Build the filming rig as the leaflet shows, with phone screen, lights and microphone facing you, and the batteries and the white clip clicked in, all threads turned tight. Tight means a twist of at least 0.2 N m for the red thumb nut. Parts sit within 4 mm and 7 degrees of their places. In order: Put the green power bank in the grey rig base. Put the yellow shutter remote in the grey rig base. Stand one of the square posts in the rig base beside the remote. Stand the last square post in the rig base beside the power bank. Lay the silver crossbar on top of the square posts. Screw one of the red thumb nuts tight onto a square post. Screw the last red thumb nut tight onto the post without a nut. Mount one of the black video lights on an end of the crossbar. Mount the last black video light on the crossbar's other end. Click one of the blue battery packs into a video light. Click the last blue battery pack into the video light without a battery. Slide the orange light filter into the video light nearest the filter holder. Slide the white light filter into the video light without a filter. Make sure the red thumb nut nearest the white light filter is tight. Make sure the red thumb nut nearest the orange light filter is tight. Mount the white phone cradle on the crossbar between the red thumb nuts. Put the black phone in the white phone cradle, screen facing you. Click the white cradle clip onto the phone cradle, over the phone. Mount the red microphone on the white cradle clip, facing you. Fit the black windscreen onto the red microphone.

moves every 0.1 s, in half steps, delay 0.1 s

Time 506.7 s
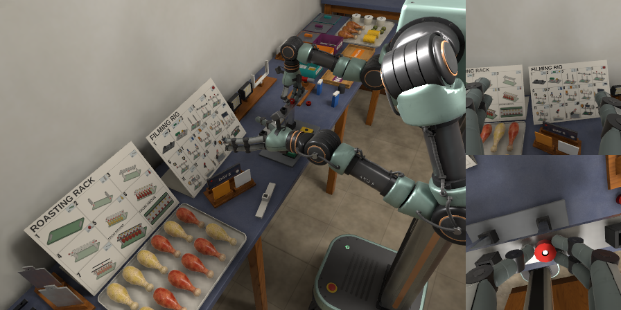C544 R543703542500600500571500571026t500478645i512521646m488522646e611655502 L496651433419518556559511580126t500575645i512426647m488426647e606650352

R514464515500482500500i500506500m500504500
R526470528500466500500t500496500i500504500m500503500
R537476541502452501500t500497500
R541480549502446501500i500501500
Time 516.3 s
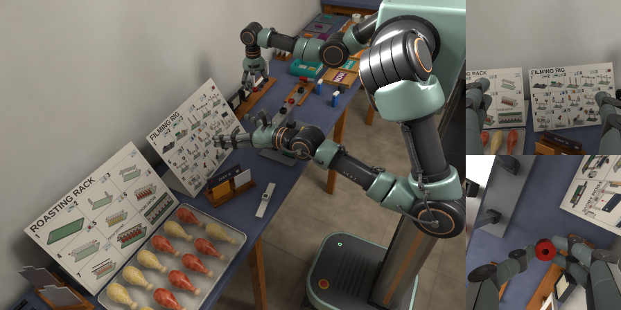C544 R505691550499600499400499506017t500483645i512518646m488516646e577637514 L487651437419518556559511580126t500575645i512426647m488426647e598650357

hold
hold
hold
R503500500
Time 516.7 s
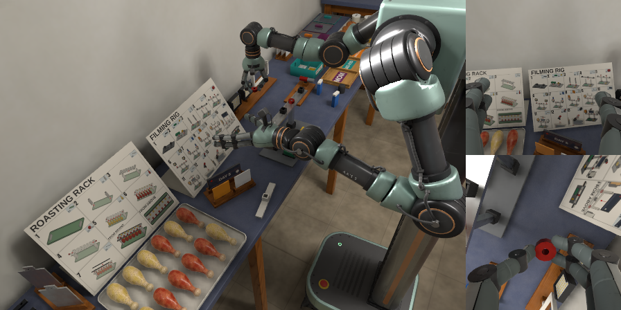C544 R506691550499600499400499506017t500483645i512518646m488516646e577637514 L488651438419518556559511580126t500575645i512426647m488426647e598650357

R504500501
hold
hold
hold
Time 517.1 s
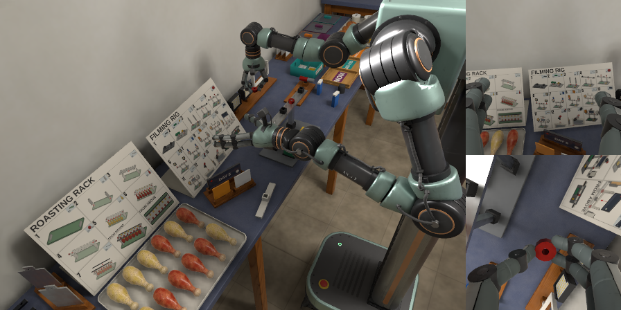C544 R506691551499600499400499506017t500483645i512518646m488516646e577637515 L487651438419518556559511580126t500575645i512426647m488426647e598650357

B497502500
B488508500
B476517500
B465526500
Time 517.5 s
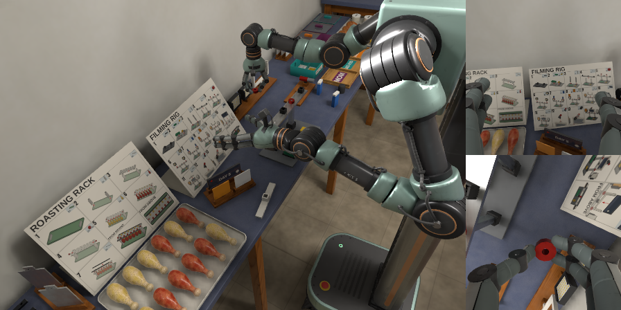C544 R508692547499600498400499506017t500483645i512518646m488516646e580638509 L489651434419519556559512580126t500575645i512426647m488426647e600649351

B457531500
B453534500
B453533500
B458530500
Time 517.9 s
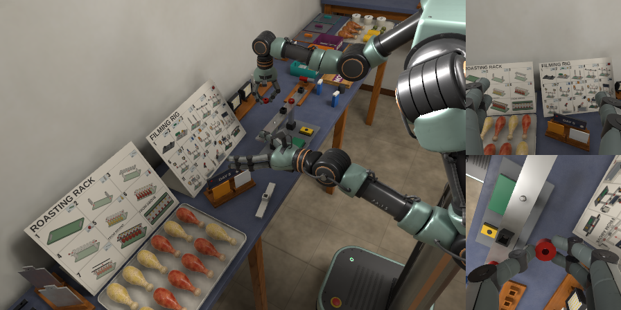C544 R519690522499600499400499506017t500483645i512518646m488516646e589638487 L500650409419518556559511580126t500575645i512426647m488426647e610649329

R496504512500502500500 B465525500
R497504510 B477517499
B490507500
hold
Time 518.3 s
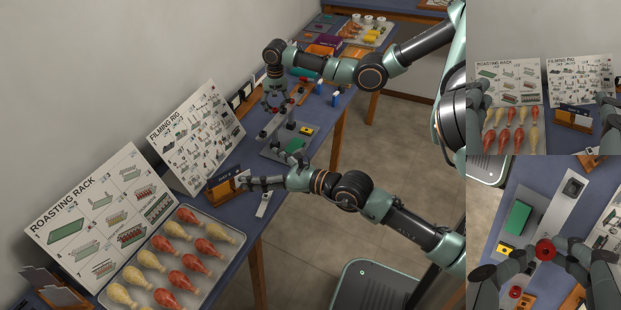C544 R524690510498600500400498507017t500483645i512518646m488516646e595637475 L505650397419518557559511580126t500575645i512426647m488426647e615650317

hold
hold
hold
hold
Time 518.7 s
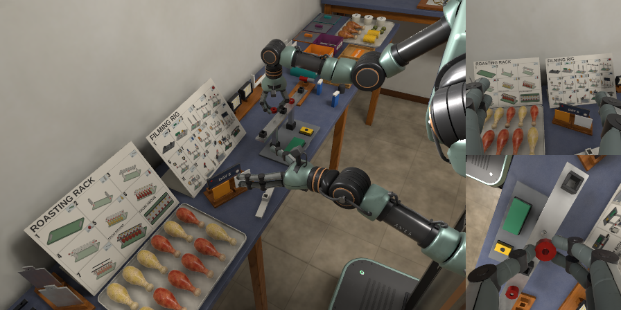C544 R522692513499600499400499507017t500483645i512518646m488516646e594637476 L504651400419518556559511580126t500575645i512426647m488426647e615650318

hold
hold
hold
hold
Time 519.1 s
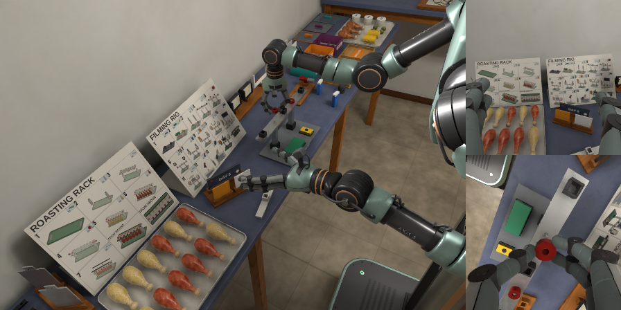C544 R523691511499600499400499507017t500483645i512518646m488516646e594637475 L505651398419518556559511580126t500575645i512426647m488426647e615650317

R499494509
R499490512502500501500
R502494504
R506502495498500499500
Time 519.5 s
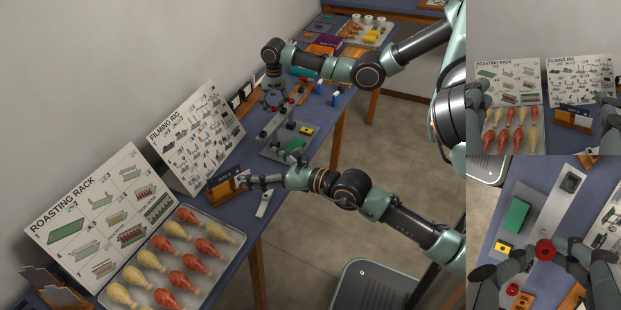C544 R522690513498600500400498507017t500483645i512518646m488516646e594637476 L505651399419518556559511580126t500575645i512426647m488426647e615650317

R505504493
hold
hold
hold
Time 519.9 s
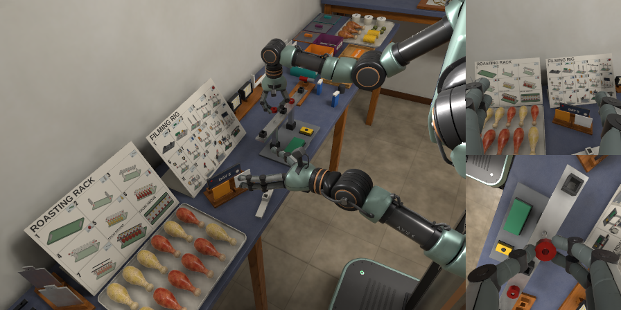C544 R523691512499600499400499507017t500483645i512518646m488516646e594636476 L505651399419518556559511580126t500575645i512426647m488426647e615650318

R503510500
R502524497
R502532497501500498500
R501532498
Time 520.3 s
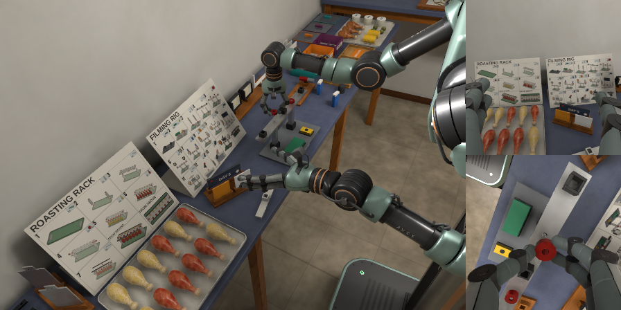C544 R523696512500600499400500507017t500483645i512518646m488516646e594636476 L505651398419518556559511580126t500575645i512426647m488426647e615650318

R500526500
R503518500
R503508500
hold
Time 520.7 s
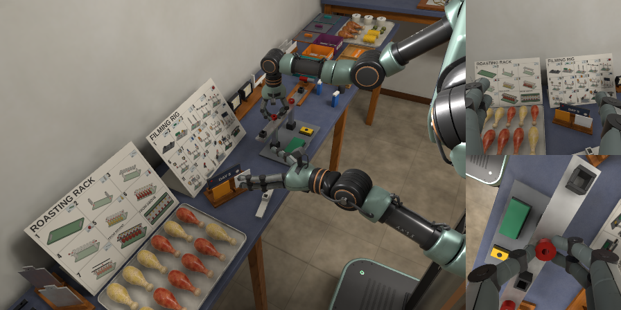C544 R523700512500600499400500507017t500483645i512518646m488516646e594636476 L505651399419518556559511580126t500575645i512426647m488426647e615650318

hold
hold
R503500500502500501500
R503502500503500500500
R504504498
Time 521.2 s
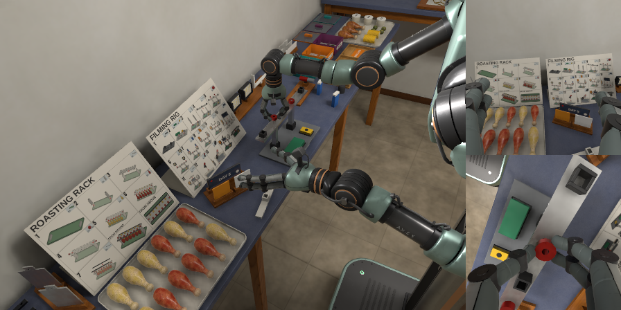C544 R523701512500600500400500507017t500483645i512518646m488516646e594636476 L505651398419518556559511580126t500575645i512426647m488426647e615650318

R502504497
R504508498
R503508500
R502508501
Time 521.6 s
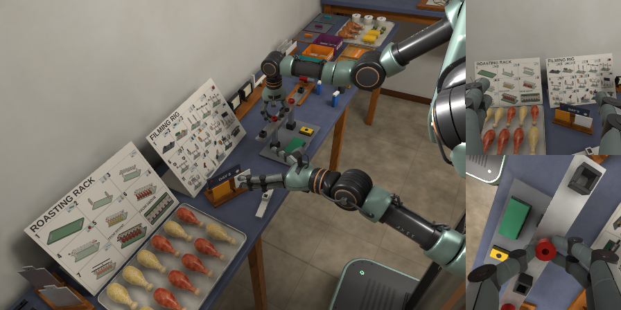C544 R523702512500600500400500507017t500483645i512518646m488516646e594636476 L505651398419518556559511580126t500575645i512426647m488426647e615650318

R502506501
R503506500
R503506500t500512495i500489496m500491497
R503498500t500515493i500487495m500489496
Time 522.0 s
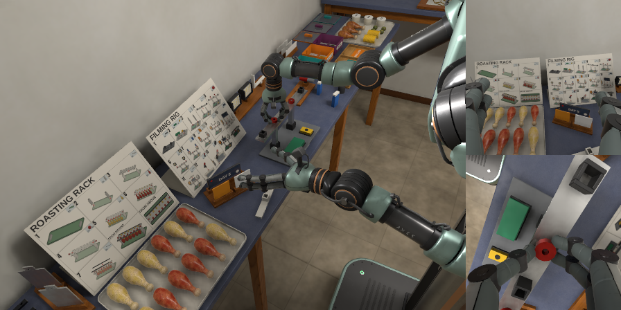C544 R523704512500600500400500507017t500483645i512518646m488516646e593636476 L505651398419518556559511580126t500575645i512426647m488426647e615650318

Rt500516493i500486495m500488496
hold
hold
hold
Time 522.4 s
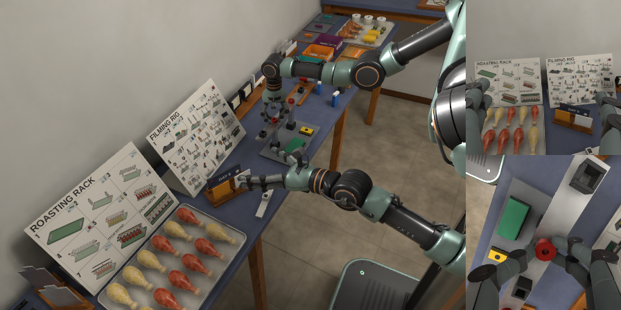C544 R523704512500600500400500507016t500483645i512518646m488516646e593636476 L505651398419518556559511580126t500575645i512426647m488426647e615650318

hold
hold
R501498498500508500500t500518492i500485494m500487495
R501498498500546500500
R502498497500588500500
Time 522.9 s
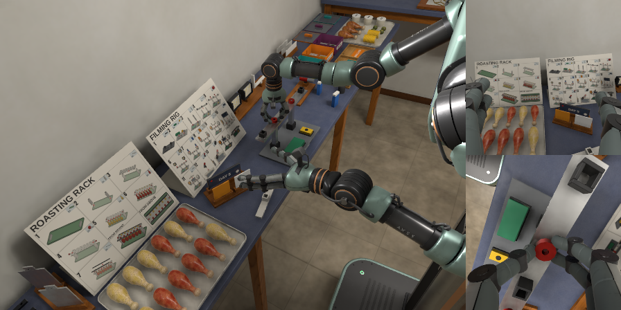C544 R523704512500600500402500521016t500483645i512518646m488516646e593636476 L505651398419518556559511580126t500575645i512426647m488426647e615650318

R502498497500608500500
R502498497500612500500
R501498498502612501500
R501500498502612501500
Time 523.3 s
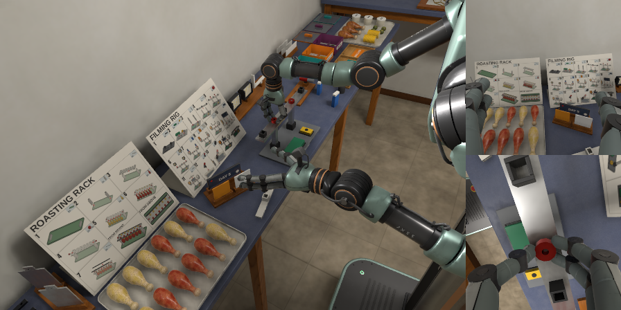C544 R523704511500600500447500585016t500483645i512518646m488516646e593636476 L505651398419518556559511580126t500575645i512426647m488426647e615650318

R501498498500614500500
R501498498499612502500
R500500500499612502500
R500498500500614500500
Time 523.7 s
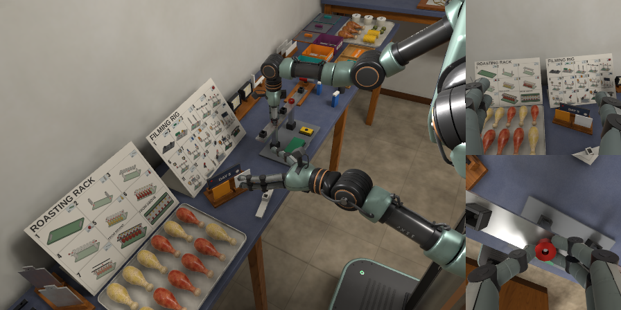C544 R522704511500600500527500596016t500483645i512518646m488516646e593636476 L505651398419518556559511580126t500575645i512426647m488426647e615650318

R500498500500614500500
R500500500502612501500
R500498500500614500500
R500498500500614500500
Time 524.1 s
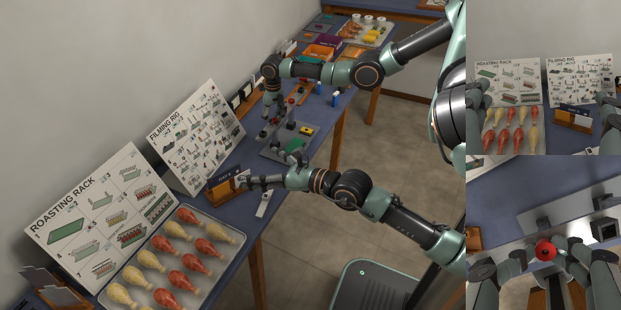C544 R522704511500600500589500545016t500483645i512518646m488516646e593635476 L505651398419518556559511580126t500575645i512426647m488426647e615650318

R500500503500612500500t500519491i500484494m500486494
R502498501500604500500
R502498501500568500500t500520490i500483493m500485494
R503498500502524501500
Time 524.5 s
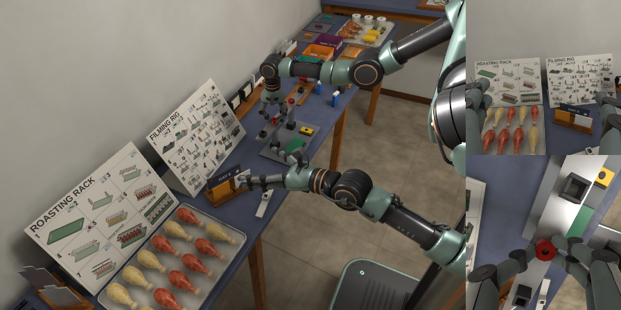C544 R521704512500600500597500477016t500484645i512518646m488516646e592634477 L505651398419518556559511580126t500575645i512426647m488426647e615650318

R503498500
hold
Rt500515494i500487496m500489496
Rt500505498i500495499m500496499
Rt500499500i500501500m500501500
Rt500498500i500502500m500502500
